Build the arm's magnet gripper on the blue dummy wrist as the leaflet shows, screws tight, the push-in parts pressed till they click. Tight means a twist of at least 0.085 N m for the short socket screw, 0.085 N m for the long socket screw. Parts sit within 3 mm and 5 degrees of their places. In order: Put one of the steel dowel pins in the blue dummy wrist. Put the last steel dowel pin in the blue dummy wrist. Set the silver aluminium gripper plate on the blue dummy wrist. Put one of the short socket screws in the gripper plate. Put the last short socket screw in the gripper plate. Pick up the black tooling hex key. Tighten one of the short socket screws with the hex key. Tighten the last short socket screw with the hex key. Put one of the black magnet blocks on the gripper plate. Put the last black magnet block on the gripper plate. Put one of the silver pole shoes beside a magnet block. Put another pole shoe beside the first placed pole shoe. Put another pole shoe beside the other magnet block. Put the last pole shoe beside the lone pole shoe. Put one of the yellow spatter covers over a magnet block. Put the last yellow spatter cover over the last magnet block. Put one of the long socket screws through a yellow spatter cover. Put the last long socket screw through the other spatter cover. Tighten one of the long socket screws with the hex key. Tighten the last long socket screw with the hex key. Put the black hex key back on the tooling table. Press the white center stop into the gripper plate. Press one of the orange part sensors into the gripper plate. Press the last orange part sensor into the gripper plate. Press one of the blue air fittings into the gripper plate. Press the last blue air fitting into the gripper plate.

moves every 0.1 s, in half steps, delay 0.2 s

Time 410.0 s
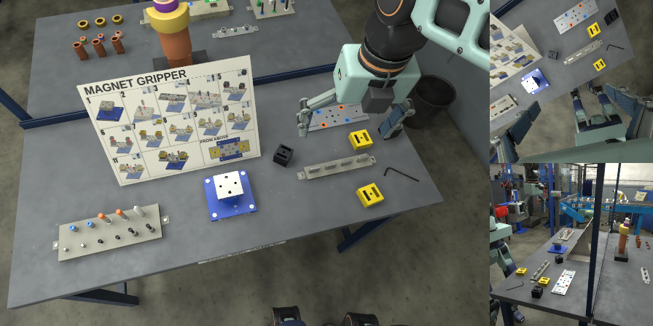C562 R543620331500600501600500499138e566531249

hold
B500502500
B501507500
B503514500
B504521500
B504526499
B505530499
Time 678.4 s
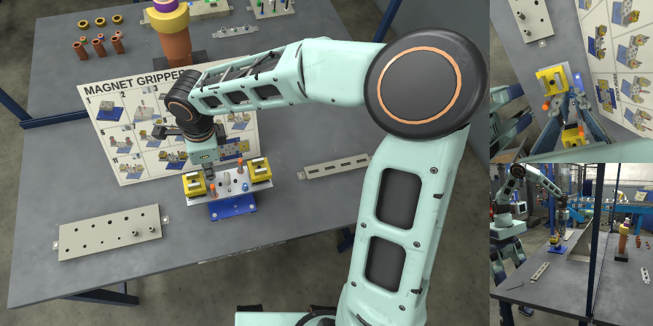C562 R475672337500600500477500597013e539555301

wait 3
R500506500
R500510500
R500512500
R500510500
hold
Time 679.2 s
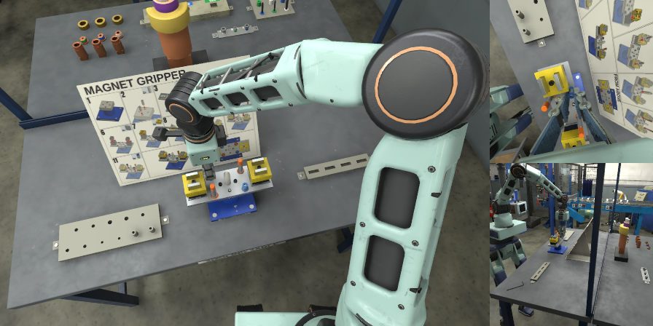C562 R475673337500600500477500597013e539555302

R500502500
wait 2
R500502500
R500506500
R500508500
R500508500
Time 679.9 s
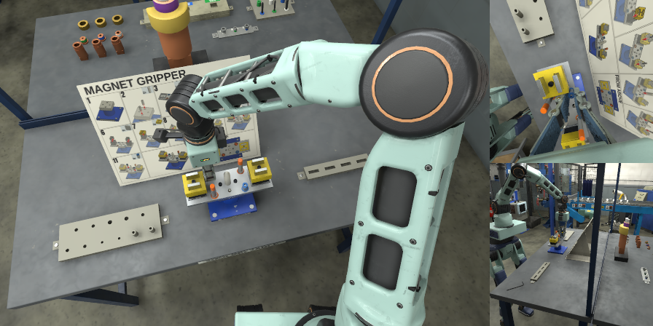C562 R475675337500600501477500597013e539556302

hold
hold
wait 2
R500502500
R500498500
R500496500
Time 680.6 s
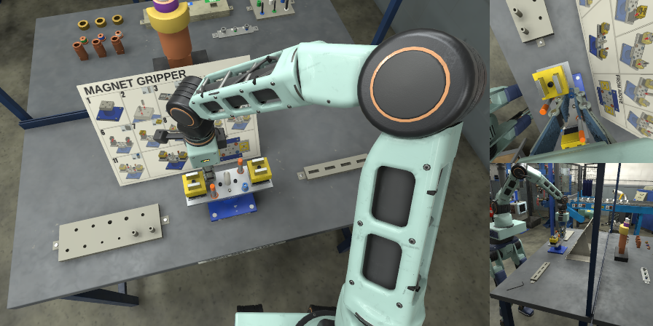C562 R475675337500600501477499597013e539556303

hold
hold
R500498500
R500498500500500500515
R500500500500500500511
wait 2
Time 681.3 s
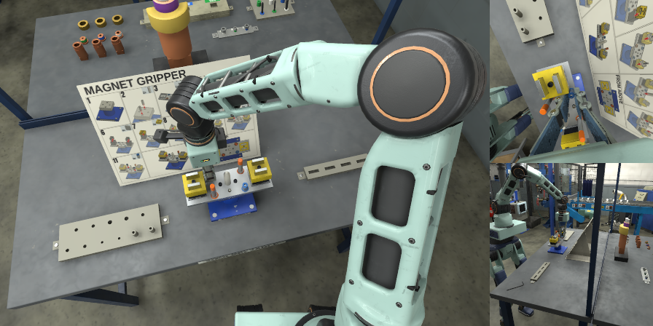C562 R475675337500600501477500597018e539556303

hold
hold
R500476500e510494493
R500450500500500500503
R502434499500504500503
R505432494500514500519
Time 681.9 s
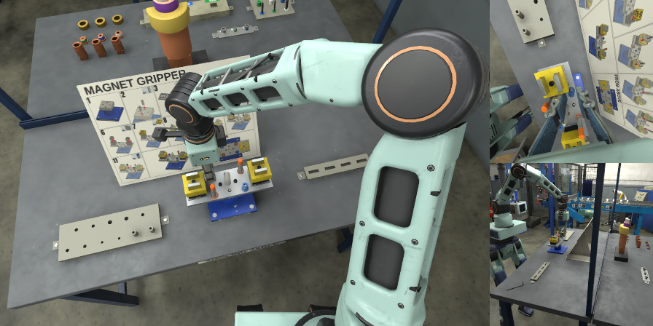C562 R475672337500600501477499597024e539556302

R512436486500540500500
R522446476498568501534
R528456470498586501500
R531462468499590498530e493456429
R528464467499590498500e490462428
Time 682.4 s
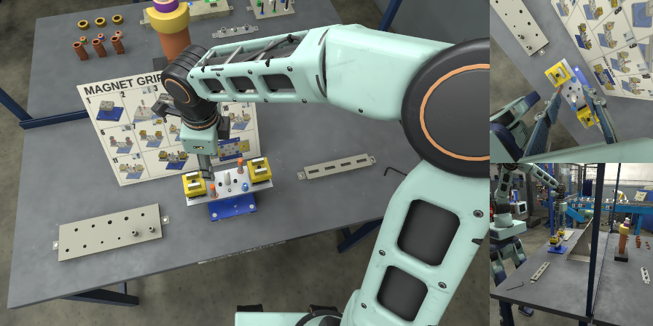C562 R479655333500600501516499599060e541545289

R529466469500592500532
R531468468498590501500
R529468469498586501516
R522474476499568498500
R513484483499544498500
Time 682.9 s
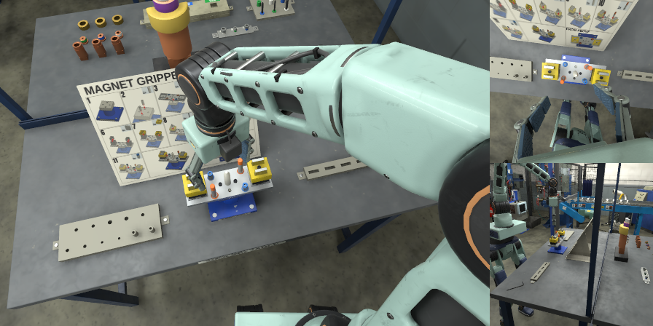C562 R487645324499600501586500550103e537534266

R507494493497522500500
hold
R501500502500500500500
hold
hold
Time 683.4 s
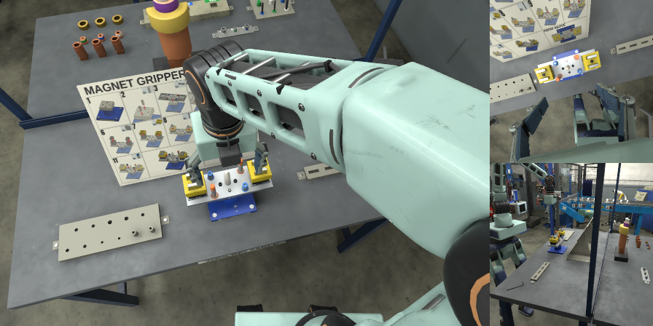C562 R489642321500600501597500523111e534531257

hold
hold
hold
hold
hold
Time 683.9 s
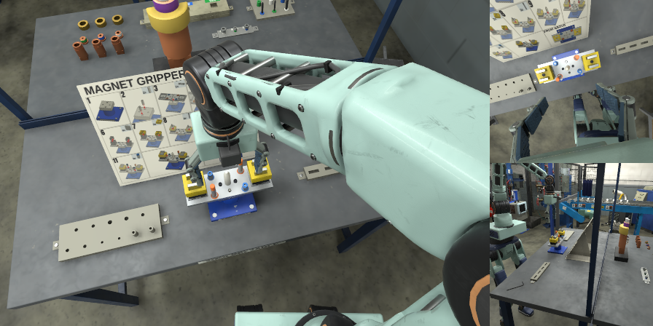C562 R490642321500600501597500523111e534531256

hold
hold
hold
